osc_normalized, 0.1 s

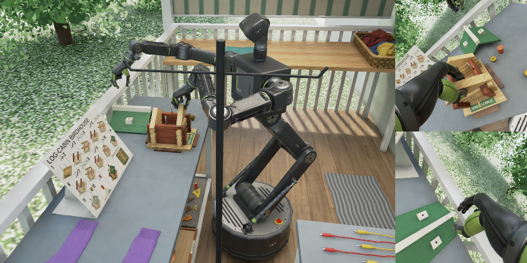R 630 -423 229, 2 5 -100, 100 -1 2, 37, tips 15 21 124, 23 72 125, 7 73 125, -10 40 66, -21 39 59. L 397 -107 187, 0 0 -100, -86 52 0, 18, tips 16 -31 124, 24 -64 125, 7 -64 125, -10 -43 56, -22 -42 51. Base. Camera 881 1273 942, -32 -79 -53, -92 39 -3

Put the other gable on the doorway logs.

[0.000, 0.000, 0.000, 0.000, 0.000, 0.000, 0.23, 0.000, 0.000, 0.000, 0.000, 0.000, 0.000, 0.000, 0.000, 0.000, 0.000, 0.000, 0.000, 0.000, 0.000, 0.000, 0.008, 0.023, 0.004, 0.027, -0.017, -0.028, 0.94, 0.000, 0.000, 0.000, 0.000, 0.000, 0.000, 0.000, 0.000, 0.000, 0.000, 0.000, 0.000, 0.000, 0.000, 0.000, 0.000, 0.000, 0.000]
